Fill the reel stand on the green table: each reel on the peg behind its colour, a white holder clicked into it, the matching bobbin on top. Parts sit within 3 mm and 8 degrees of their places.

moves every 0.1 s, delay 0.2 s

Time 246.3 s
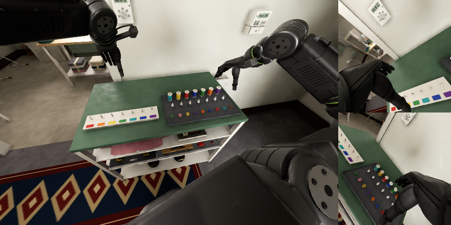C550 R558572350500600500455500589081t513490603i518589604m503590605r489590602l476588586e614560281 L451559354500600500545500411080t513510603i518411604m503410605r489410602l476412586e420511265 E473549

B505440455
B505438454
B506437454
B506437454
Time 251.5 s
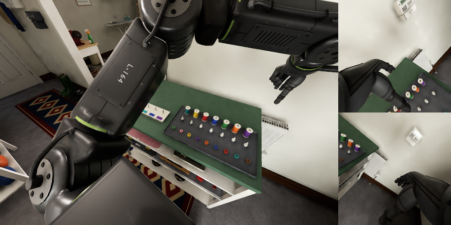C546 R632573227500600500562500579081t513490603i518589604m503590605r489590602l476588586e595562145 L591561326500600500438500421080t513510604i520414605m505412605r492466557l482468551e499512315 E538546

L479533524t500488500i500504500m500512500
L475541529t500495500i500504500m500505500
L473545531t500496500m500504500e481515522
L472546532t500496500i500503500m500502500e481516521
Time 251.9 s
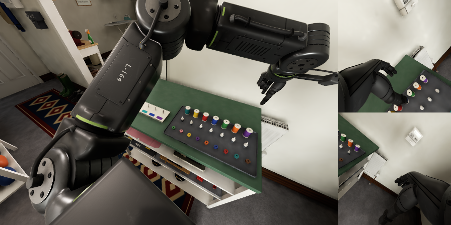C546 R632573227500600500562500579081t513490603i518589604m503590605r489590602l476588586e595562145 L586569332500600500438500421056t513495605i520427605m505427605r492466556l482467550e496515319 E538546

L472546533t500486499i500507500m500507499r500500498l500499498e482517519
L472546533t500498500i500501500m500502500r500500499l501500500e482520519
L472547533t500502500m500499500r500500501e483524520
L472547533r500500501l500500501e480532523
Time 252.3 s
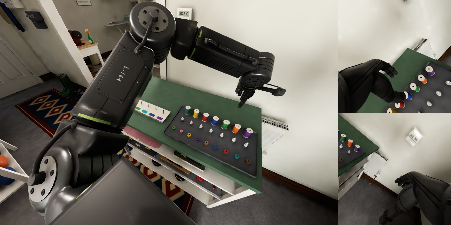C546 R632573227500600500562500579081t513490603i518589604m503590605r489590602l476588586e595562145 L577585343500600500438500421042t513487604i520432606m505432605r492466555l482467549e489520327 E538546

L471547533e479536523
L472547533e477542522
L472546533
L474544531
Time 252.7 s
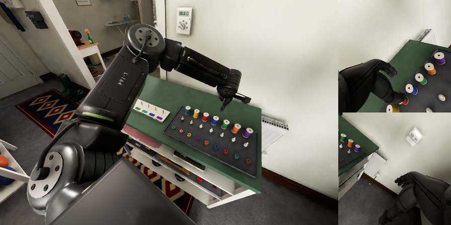C546 R632574227500600500562500579081t513490603i518589604m503590605r489590602l476588586e595562145 L569600353500600500438500422049t513491605i520430606m505429605r492466556l482467550e482530334 E538546

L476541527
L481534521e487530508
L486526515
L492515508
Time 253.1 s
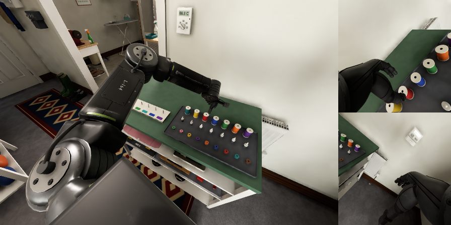C546 R632573227500600500562500579081t513490603i518589604m503590605r489590602l476588586e595562144 L560617365500600500438499422049t513492605i520430606m505429605r492466556l482467550e476542339 E538546

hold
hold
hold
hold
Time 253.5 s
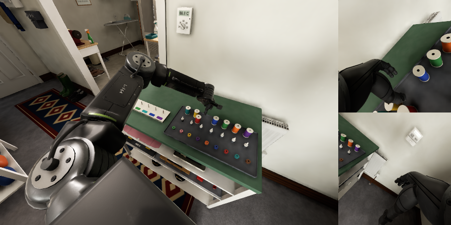C546 R632573227500600500562500579081t513490603i518589604m503590605r489590602l476588586e595562144 L557623368500600500438500421049t513492605i520430606m505429605r492466556l482467550e473548341 E538546

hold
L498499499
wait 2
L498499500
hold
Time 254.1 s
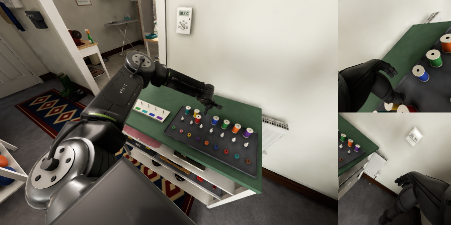C546 R632573227500600500562500579081t513490603i518589604m503590605r489590602l476588586e595562145 L557622368500600500438500421049t513492605i520430606m505429605r492466556l482467550e473548341 E538546

hold
L491500497500503499500t500497500i500501500m500501500
L483501494500507499500t500490499i500504499m500505499r500500499l501500499
L473502491500511500500t500497500i500501500m500502500r500500499l501500500
L468503489500514500500t500501500r500501500
L470506490500513500500r500500501
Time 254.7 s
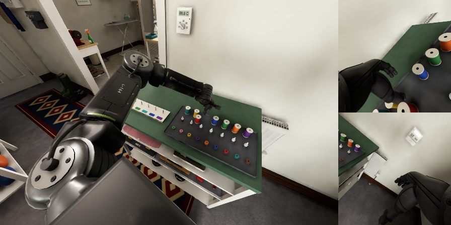C546 R632573227500600500562500579081t513490603i518589604m503590605r489590602l476588586e595562145 L555623368500600500436500423045t513489605i520431605m505430605r492466555l482467550e470548341 E538546

L476507492500511500500
L486506495
L493503497
hold
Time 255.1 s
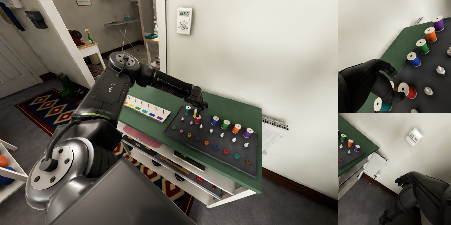C546 R633573227500600500562500579081t513490603i518589604m503590605r489590602l476588586e596562145 L546624365500600501426501433045t513489605i520431605m505431605r492466556l483467550e459548342 E538546

hold
hold
L499508500
L500516500
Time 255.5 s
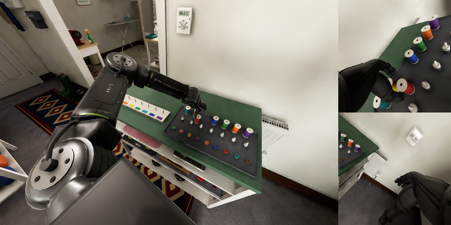C546 R632573227500600500562500579081t513490603i518589604m503590605r489590602l476588586e595562145 L544625364500600500423500436045t513490605i520431605m505431605r492466556l483467550e458549342 E538546

L501521499
L500519499
L499512499
hold
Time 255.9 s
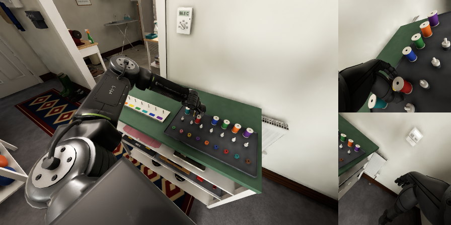C546 R633573227500600500562500579081t513490603i518589604m503590605r489590602l476588586e595562145 L544630364500600500423500436046t513490605i520431605m505431605r492466556l483467550e459551342 E538546

L499501500
hold
hold
Lt500497500i500503500m500503500
Lt500495500i500505500m500505500
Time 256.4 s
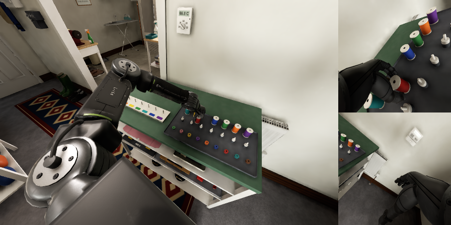C546 R632573227500600500562500579081t513490603i518589604m503590605r489590602l476588586e595562145 L544633364500600500423500436046t513490605i520431605m505431605r492466556l483467550e460553343 E538546

Lt500495500
Lt500495500i500505500m500505500
Lt500496500i500505500m500505500
Lt500496500i500506500m500505500
Lt500496500i500505500m500505500
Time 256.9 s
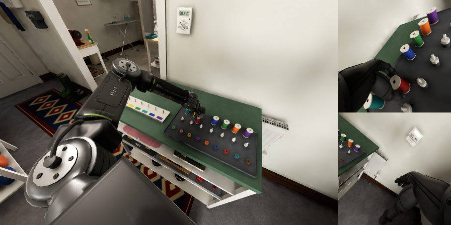C546 R632573227500600500562500579081t513490603i518589604m503590605r489590602l476588586e595562145 L544633364500600500423500436036t513485605i520436606m505437605r492466556l483467550e460553343 E538546

Lt500496500i500506500m500505500
Lt500495500i500504500m500505500
Lt500501500i500501500m500505500
Lt500495499i500503499m500501499r500500499
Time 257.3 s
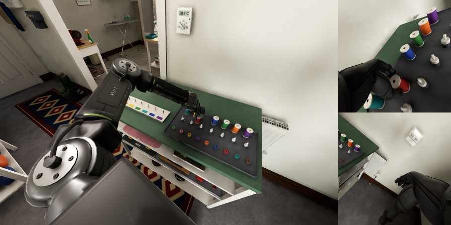C546 R632573227500600500562500579081t513490603i518589604m503590605r489590602l476588586e595562145 L544633364500600500423500436026t513481605i520442606m505442605r492466556l483467550e460553343 E538546

Lt501487497i499507498m500504498r500500498l500500498
Lt502481495i499508497m500505497r500500497
Li499508498l500500498
L499498499i499509498m500507498r500500498l500500498
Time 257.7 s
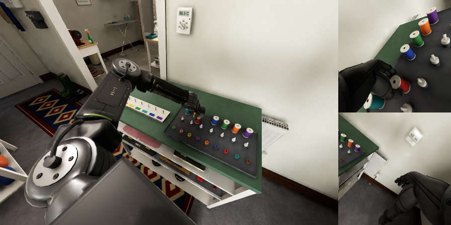C546 R632573227500600500562500579081t513490603i518589604m503590605r489590602l476588586e595562145 L544633364500600500423500436025t513482605i520443606m505444605r492466555l483467550e460553343 E538546

L499489499500499500500t502483496i499510498r500500498
L498478500500497500500r500500498l501500498
L494464502500495500500t502483495i498511497r500500498
L487456504500493500500t502482495m499508497r500500498l500500498
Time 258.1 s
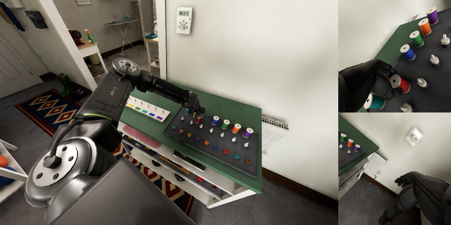C546 R632573227500600500562500579081t513490603i518589604m503590605r489590602l476588586e595562145 L544633364500600500423500436023t513479604i520443606m506444605r492466553l482467547e459553342 E538546

L470462512500492500500r500500498e469481495
L454476520500491500500r500500498l500500498e458488493
L442489526499490500500e450501491
L437496528499490500500e448511489
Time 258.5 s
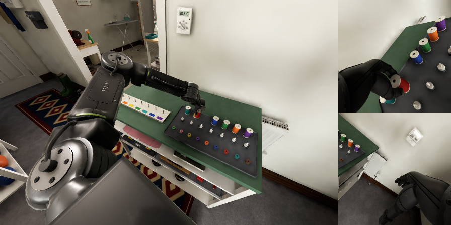C546 R632573227500600500562500579081t513490603i518589604m503590605r489590602l476588586e595562145 L540619365500600501429501430023t513479604i520443606m505445605r492467550l482467545e453547342 E538546

L436499528500490500500r500499499l500499499
L436500528500490500500
L437500528500490500500
L437500528500490501500
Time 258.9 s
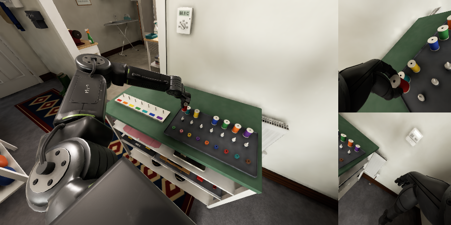C546 R633573227500600500562500579081t513490603i518589604m503590605r489590602l476588586e596562145 L523616374501600500436500423023t513479604i520443606m505445605r492467549l482467544e436549338 E538546

L437500528500490501500r499499499l500499500
L437500528500490501500
L437500528500490500500
L437499528500490500500
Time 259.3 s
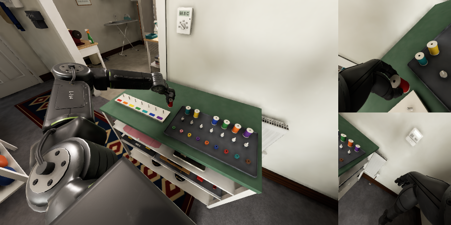C546 R633573227500600500562500579081t513490603i518589604m503590605r489590602l476588586e596562145 L499617385500600500447500415023t513479604i520443606m505445605r492465548l482466543e421552332 E538546

L437500527500490500500
L437499527501490501500
L438499527501490501500
L438499528501490501500
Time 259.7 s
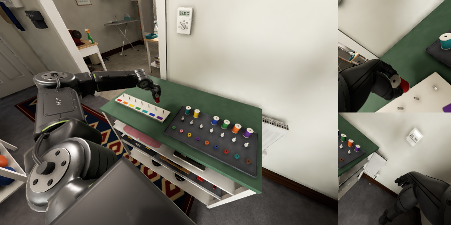C546 R633573227500600500562500579081t513490603i518589604m503590605r489590602l476588586e596562145 L477617395501600499457500410023t513479604i520443606m505445605r491465547l482465543e412556325 E538546

L438499528500490500500
L437500528500490500500
L437500527500491500500
L437499527501491501500
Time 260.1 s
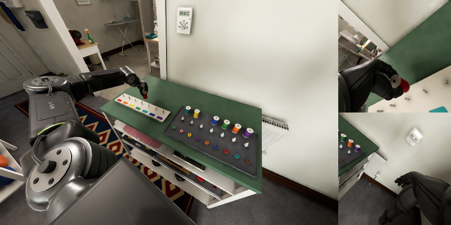C546 R633573227500600500562500579081t513490603i518589604m503590605r489590602l476588586e596562145 L456617405501600500468500405023t513479604i520443606m505445605r491465547l482465543e408557322 E538546

L438499527501490501500
L439500528501490501500
L441502527501490501500
L446505525500491501500e528502522
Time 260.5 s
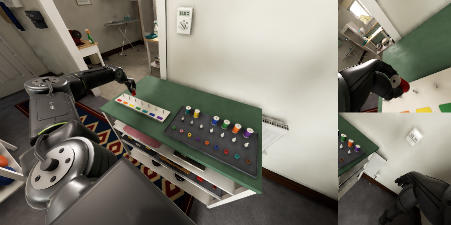C546 R633573227500600500562500579081t513490603i518589604m503590605r489590602l476588586e596562145 L434617415501600499479500402023t513479604i520443606m505445605r491465547l482465543e409558322 E538546

L459510519501493501500e529506520
L473512513501495501500
L486510506
R500500498 L495505502501498501500
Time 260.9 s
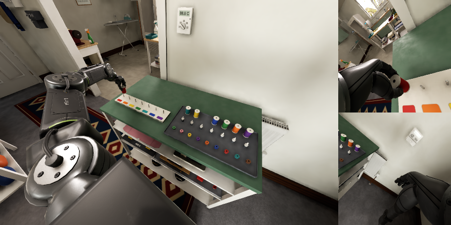C546 R633573227500600500562500579081t513490603i518589604m503590605r489590602l476588586e596562145 L416619424501600499489499401023t513479604i520443606m505445605r491465547l482465543e417559329 E538546

L499501500
hold
hold
hold
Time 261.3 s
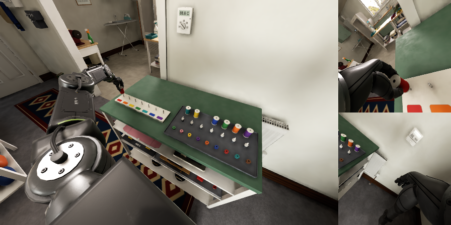C546 R633573227500600500562500579081t513490603i518589604m503590605r489590602l476588586e596562144 L412622425500600500492500400023t513479604i520443606m505445605r491465547l482465543e420561331 E538546

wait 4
L501501498
L502504498
L502506498
L501508498
